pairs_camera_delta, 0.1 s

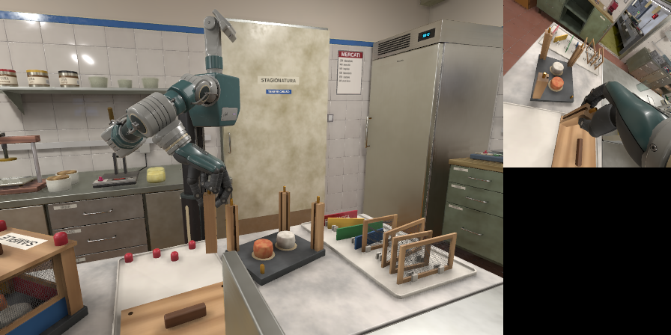R -96 76 601, 2 98 20, 99 -4 9, 20, tips 15 30 124, 23 64 125, 6 65 124, -10 43 56, -22 42 51. Base. Camera 406, -2 -98 -19

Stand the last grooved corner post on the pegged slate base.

position x=+38 y=-1 z=+4 rotation rx=+0.1 ry=-9.2 rz=-2.2 grip=-15 thumb thumb_x=+3 thumb_y=+34 thumb_z=-15 index index_x=-2 index_y=-18 index_z=-7 middle middle_x=-1 middle_y=-16 middle_z=-7 ring ring_x=+0 ring_y=+0 ring_z=+0 little little_x=+0 little_y=+0 little_z=+0 | base forward=+0 left=+0 turn_left=+0.0
